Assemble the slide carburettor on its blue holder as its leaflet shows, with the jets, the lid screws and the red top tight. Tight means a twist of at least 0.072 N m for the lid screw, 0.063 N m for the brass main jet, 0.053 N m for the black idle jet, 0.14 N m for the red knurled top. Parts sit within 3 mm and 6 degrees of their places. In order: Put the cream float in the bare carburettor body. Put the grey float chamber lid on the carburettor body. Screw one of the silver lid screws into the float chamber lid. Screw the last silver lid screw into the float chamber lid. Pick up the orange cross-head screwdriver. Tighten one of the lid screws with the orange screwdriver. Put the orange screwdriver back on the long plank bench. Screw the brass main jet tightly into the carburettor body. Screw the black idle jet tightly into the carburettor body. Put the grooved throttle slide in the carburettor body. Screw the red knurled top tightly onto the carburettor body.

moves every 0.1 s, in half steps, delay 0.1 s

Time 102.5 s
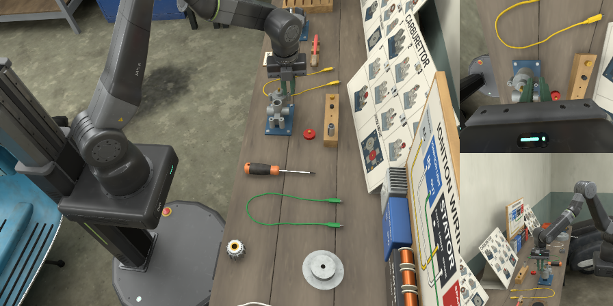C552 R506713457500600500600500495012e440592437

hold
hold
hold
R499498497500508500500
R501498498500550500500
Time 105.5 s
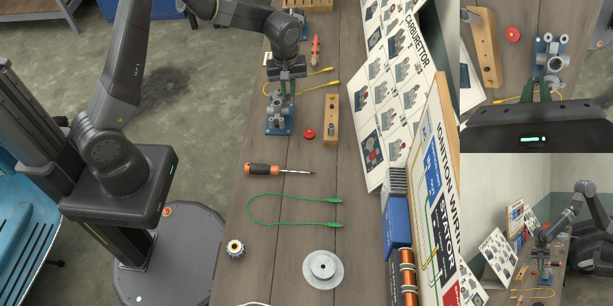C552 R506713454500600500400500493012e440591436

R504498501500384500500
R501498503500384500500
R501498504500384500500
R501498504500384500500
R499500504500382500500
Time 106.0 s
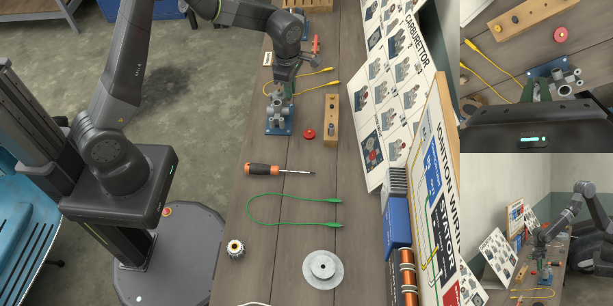C552 R507713455500600500461500408012e441592436

R499500504500382500500
R497498503500384500500
R495498503500384500500
R494498505500384500500
R493498502500384500500
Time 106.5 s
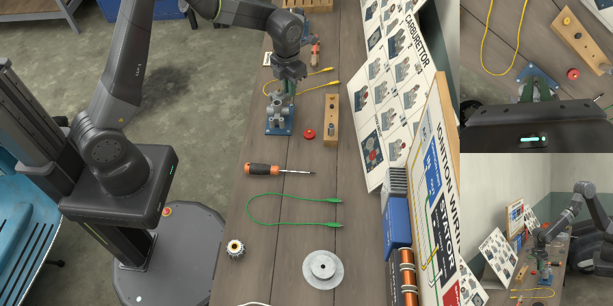C552 R507713457500600500565500424012e441592437

R493498502500384500500
R494498500500392500488
R494498498500432500500
R496498499
hold
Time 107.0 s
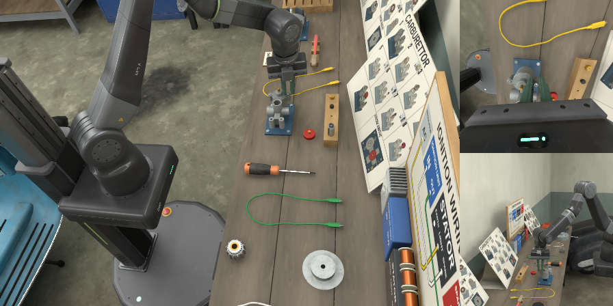C552 R506713457500600500600500498011e440592437

hold
hold
R500498500501508498500
R501498498501548498500
R503498497500592500500
R505498497500612500500
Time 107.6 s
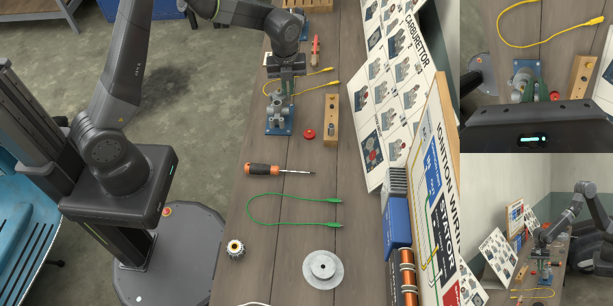C552 R506713457500600500599500483008e440592437

R504498495501616498500
R504498495501616498500
R502498492501616498500
R501498492500616500500
R501498492500618500500
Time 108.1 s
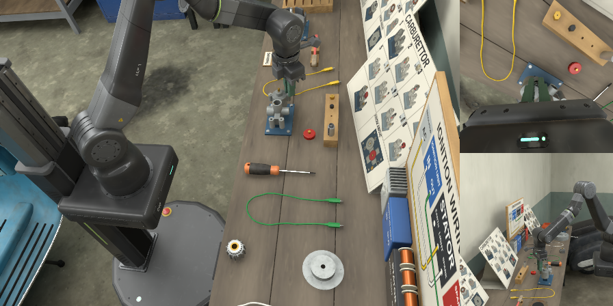C552 R507713456500600500531500405008e441592437

R498498493500618500500
R498498493501616498500
R496498492501616498500
R495498494500616500500
R494498494500616500500
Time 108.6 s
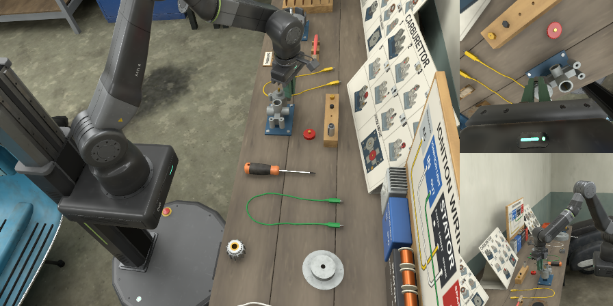C552 R507713455500600500429500429008e441592436

R493498496498616499500
R492498498498616499500
R492498498500608500515
R494498498500568500504
R497498497500524500500
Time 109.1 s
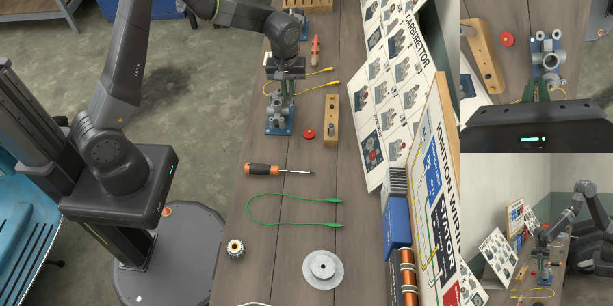C552 R506713454500600500404500529008e440591436

hold
hold
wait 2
R498498499
hold
hold
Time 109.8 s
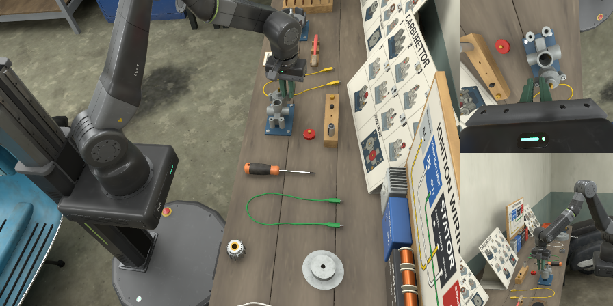C552 R505713454500600500408500539012e440591436

hold
hold
R496498499
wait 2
R498498499
hold
R498498499500492500500
R501498498500452500500
R503498497500408500500
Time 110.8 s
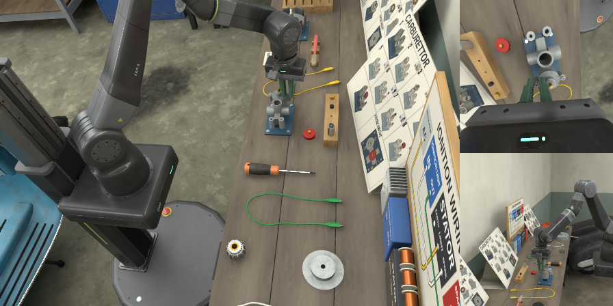C552 R505713454500600500405500532012e440591436

R504498499501388498500
R504498501501384498500
R504496501500384500500
R504498501500384500500
R501498503500384500500
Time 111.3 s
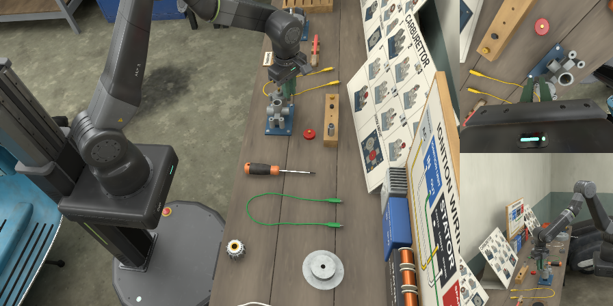C552 R507713455500600500425500433012e441592436

R499498504500384500500
R498498506500382500500
R499498504500382500500
R497498503500384500500
R497498503500384500500
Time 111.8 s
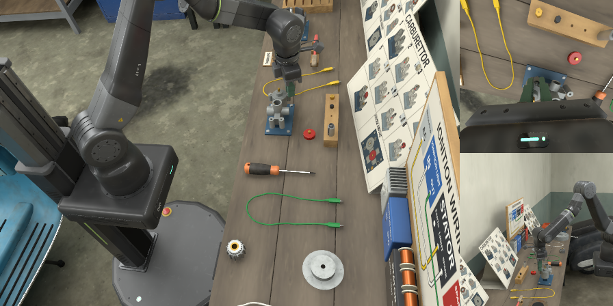C552 R507713456500600500526500403012e441592437

R494498505500384500500
R493498502500384500500
R493498502500384500500
R494498500500392500488
R494498500500432500500
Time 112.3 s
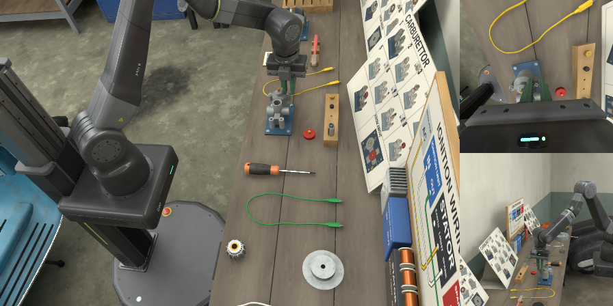C552 R506713457500600500598500479012e440592437

hold
hold
R499498497500500500500
hold
R499498497501508498500
R501498498501548498500
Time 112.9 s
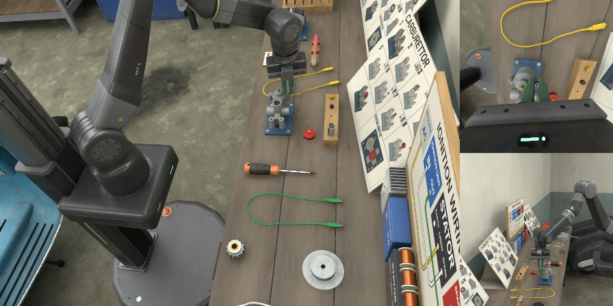C552 R506713457499600500600501499008e440592437

R503498497500592500500
R504498495500612500500
R504498495500616500500
R502498494500616500500
R500498494500616500500
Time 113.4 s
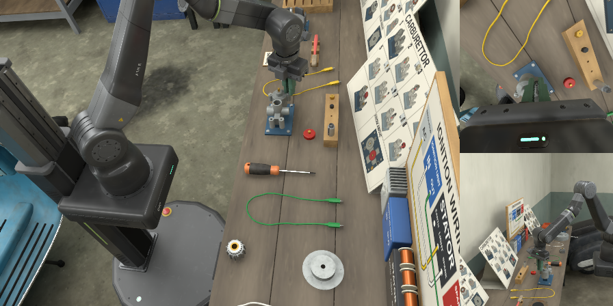C552 R507713457500600500569500427008e441592437

R498498493500618500500
R498498493500618500500
R496498492500616500500
R494498494500616500500
R494498494500616500500
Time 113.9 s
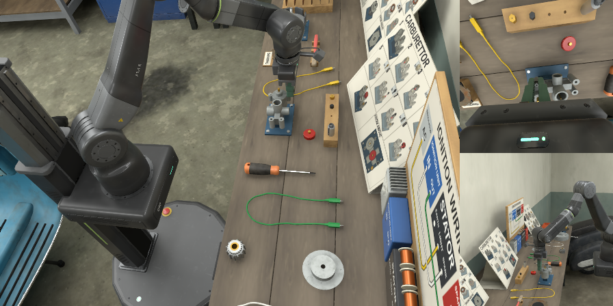C552 R508713455500600500466500406008e441592436

R493498496500616500500
R492498498500616500500
R492498499500616500500
R492498499501616498500
R493498502501608498515
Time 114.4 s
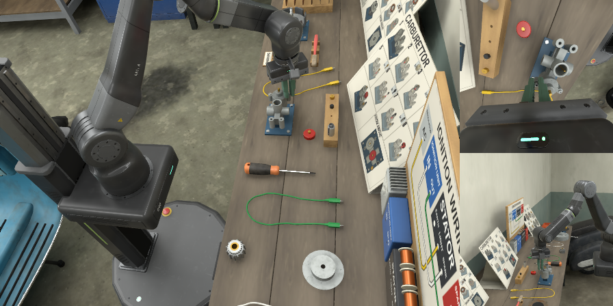C552 R506713454500600499401500488008e440592436

R495498503502568501505
R497498501502524501500
hold
hold
hold
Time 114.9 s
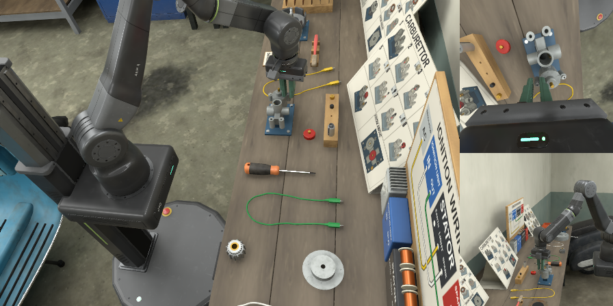C552 R505713454500600500408500539013e440591436

R499498497500492500500
R501498498500452500500
R503498499500408500500
R505498497500386500500
R504498499500384500500
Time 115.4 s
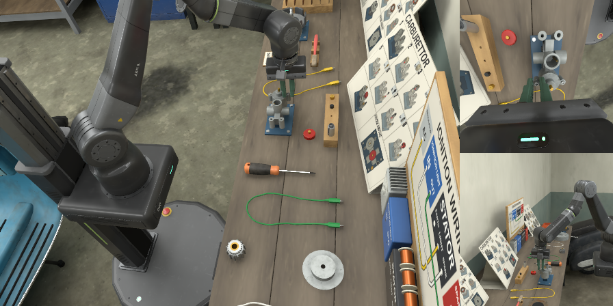C552 R506713455500600500400500504013e440591436

R504498501500384500500
R501498503502382501500
R501498503502382501500
R501498504500384500500
R499498504500384500500
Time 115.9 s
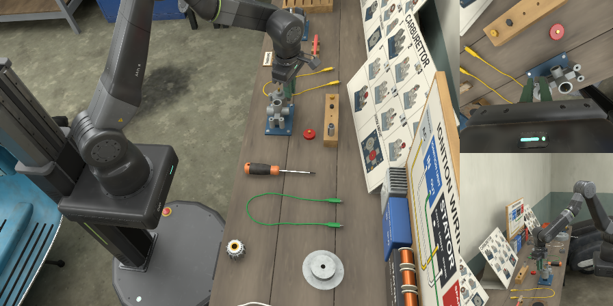C552 R507713455500600500452500412013e441592436

R496498505500384500500
R497498503500384500500
R496500505500384500500
R495500503500384500500
R493498502500384500500
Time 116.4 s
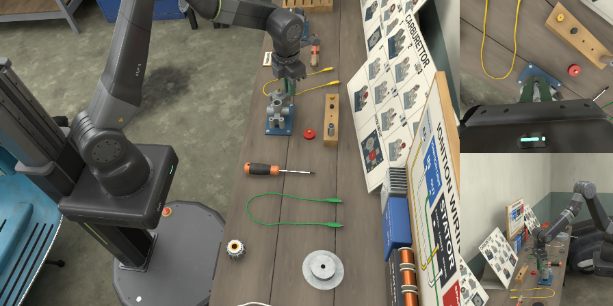C552 R507713457500600500556500417013e441593437

R493496502500384500500
R494498500502392501487
R494498498502432501500
R496498499501476498500
hold
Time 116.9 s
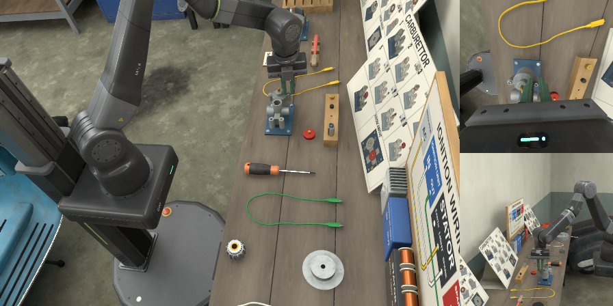C552 R506713457499600500600501497008e440592437

R498498499500508500500
R501498498500550500500
R503498497500594500500
R503498497500612500500
R504498495500614500500
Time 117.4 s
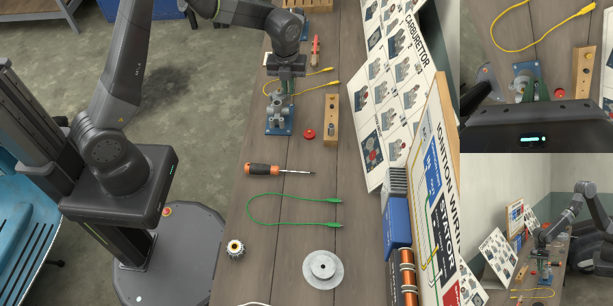C552 R506713457500600500593500463008e440592437

R502498494500616500500
R502498494500618500500
R500498494500616500500
R498498493500616500500
R496498492500616500500
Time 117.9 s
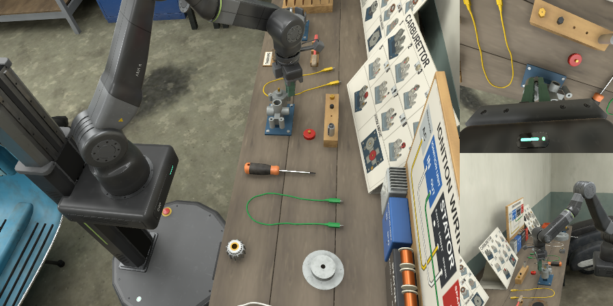C552 R507713456499600500510500400008e441592437

R495498494500616500500
R494498494500616500500
R493498496498616499500
R492498498498618499500
R492498498501618498500
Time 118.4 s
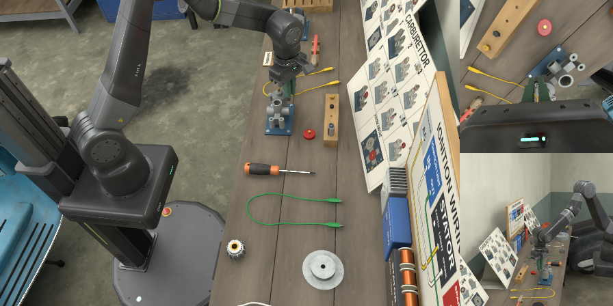C552 R507713454500600500416500446008e441592436

R492498499503616499500
R494498500500608500514
R496498501500568500505
hold
hold
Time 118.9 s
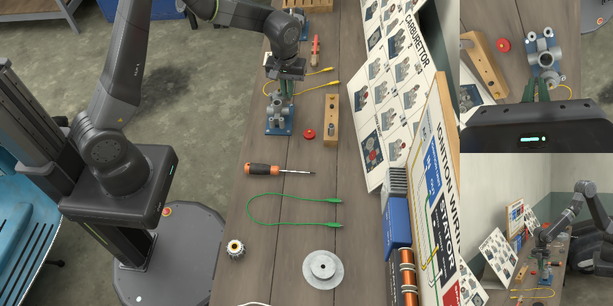C552 R505713454500600499407500538008e440591436

hold
hold
R496498499
hold
hold
hold
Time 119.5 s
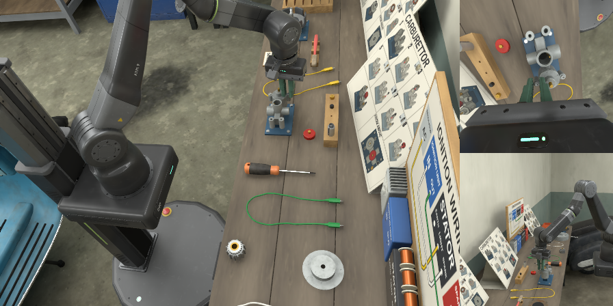C552 R505713455500600500408500538013e440591436

hold
R501498498500452500500
R503498497500402500500
R504498499500386500500
R504498499500384500500
R504498501500384500500
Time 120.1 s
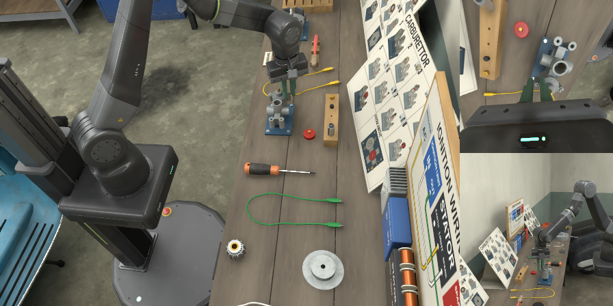C552 R506713454500600500404500472013e440592436

R501498503502384501500
R501498504502384501500
R501498503500384500500
R499498504500382500500
R497498503500382500500
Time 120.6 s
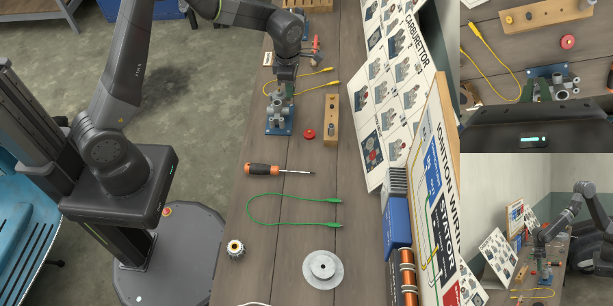C552 R508713455500600500482500402013e441592436

R497498503500384500500
R496498505500384500500
R494498505500384500500
R493498502500384500500
R492498499500384500500
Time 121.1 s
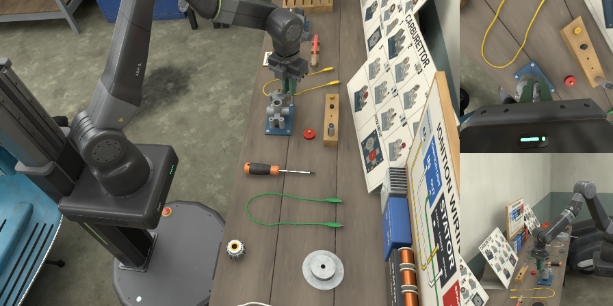C552 R507713457500600500580500440013e441592437

R492498499500392500487
R494498500500432500500
hold
hold
R499498497503508499500
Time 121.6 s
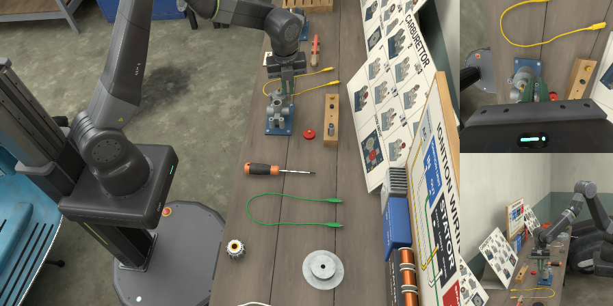C552 R506713457500600499600500498008e440592437

R501498498503548499500
R503498497500592500500
R504498495500612500500
R504498495500616500500
R502498494500618500500
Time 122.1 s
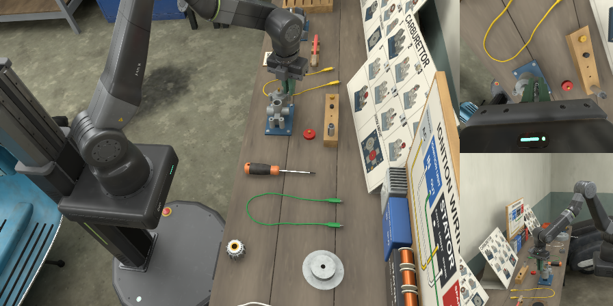C552 R507713457500600500576500436008e440592437

R502498492500616500500
R501498492500616500500
R499498491500616500500
R496498492500616500500
R496498492498616499500
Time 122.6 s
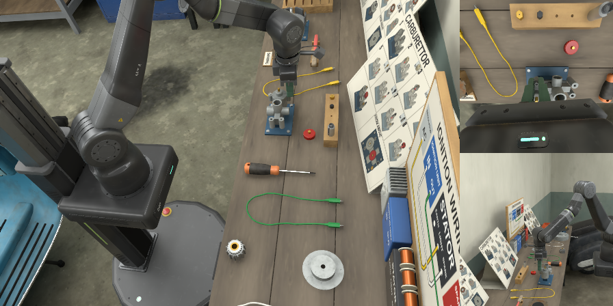C552 R507713455500600501477501403008e441592436

R494498494498616499500
R494498494500616500500
R493498496500616500500
R493498496500618500500
R492498498500618500500
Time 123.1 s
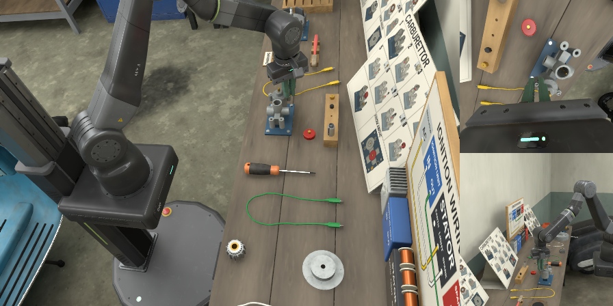C552 R506713454500600500403500477008e440592436

R492498498500608500515
R494498498500566500504
R496498499500524500500
hold
hold
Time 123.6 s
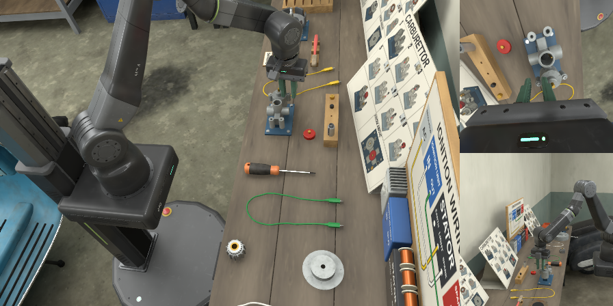C552 R506713454500600500408500540015e440591435

hold
hold
hold
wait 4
R499482497
R495468494503500499500
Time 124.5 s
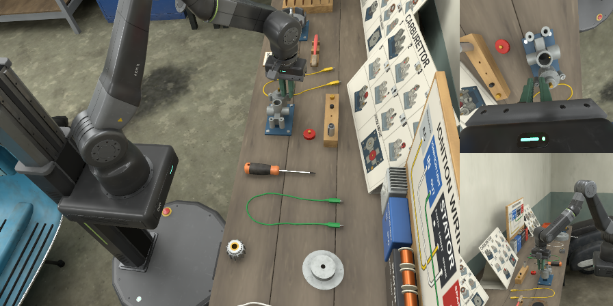C552 R505713454500600500408500539012e440591436

R482468478516502501500
R466478456533504502540
R456484440549508503540
R452486439559512500540
R458488441559518491540
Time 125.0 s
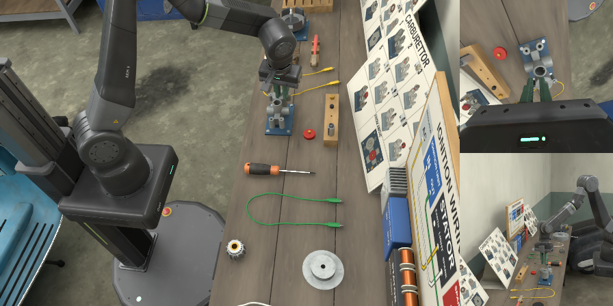C552 R499707446499597523409490541012e434584423

R461490444555524484535
R466492443549532478500
R471492440543540472500
R472494435531546470500
R472494430518552470500
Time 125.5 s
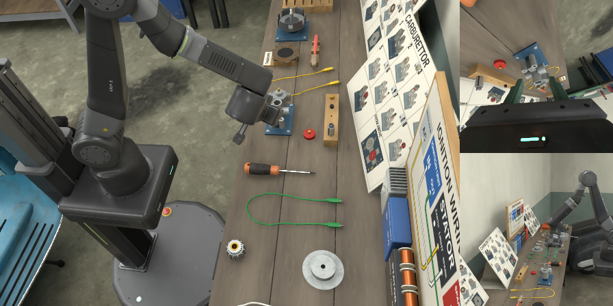C552 R489705430527573562419482556054e429578401

R467500425506556475500
R465506420496558480500
R463512417489556488500
R463518419487550496500
R471520438489536501500
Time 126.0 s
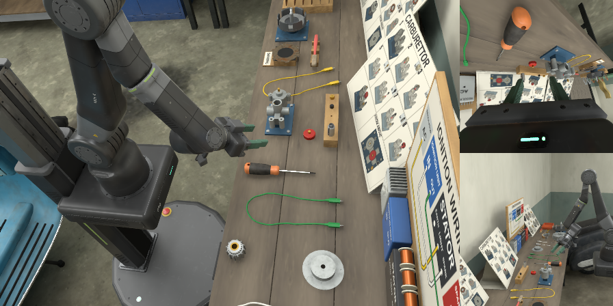C552 R480706409569561539455495589054e424577387

R480518462492522504500
R490510484
hold
hold
hold
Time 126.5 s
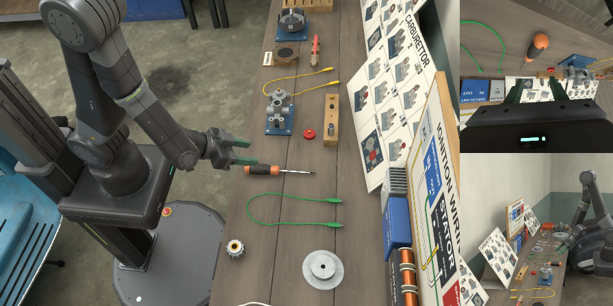C552 R475709400574564521472500596054e424578381

hold
hold
R501500503
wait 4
R499498497 B500501500
R497498495 B500503500
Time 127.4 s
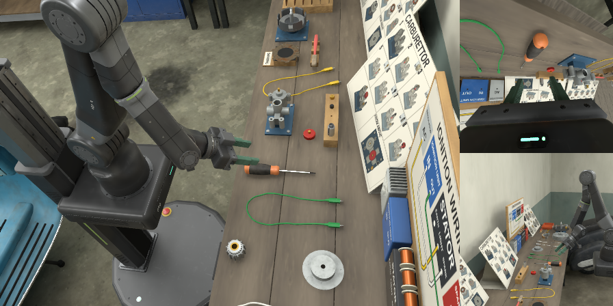C552 R476709400574564522472500596054e425578381

R498500493 B500504500
R499500491 B500505500
R497500489 B500506500
R496498486 B500507500
R495500484 B500508500
